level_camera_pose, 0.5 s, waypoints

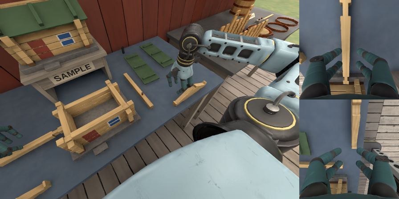R 131 409 367, 0 100 0, 59 0 -80, 34, tips 19 -25 131, 19 25 131, -19 25 131, -19 -26 131. L -520 464 119, 7 100 5, -56 0 83, 34, tips 19 25 131, 19 -25 131, -19 -25 131, -19 25 131. Base. Camera 1337, 0 81 58, 100 0 0
R533602342500600500559500420034t500500500i500500500m500500500r500500500 L370616280507600505444500583034t500500500i500500500m500500500r500500500 B500500500

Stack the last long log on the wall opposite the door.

R533602342500600499558499419034m500499500r500500499 L374621275506600505445499584033t500500499r500500499
